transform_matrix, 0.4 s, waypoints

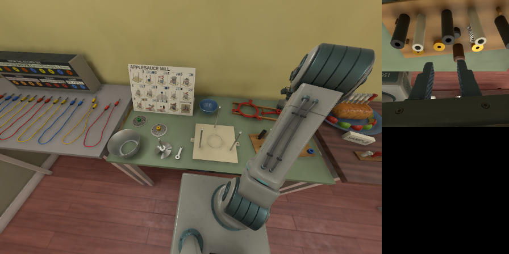R 439 -268 142, -47 -6 -88, 15 -99 -1, 31. Base. Camera -3 158 651, 58 7 -81, 12 -99 0
matrix: 0.872 0.148 -0.467 0.439 0.134 -0.989 -0.063 -0.268 -0.471 -0.008 -0.882 0.142; gripper: 0.031
base: 0.000 0.000 0.000

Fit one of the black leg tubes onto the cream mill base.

matrix: 0.867 0.154 -0.475 0.440 0.136 -0.988 -0.072 -0.277 -0.480 -0.003 -0.877 0.117
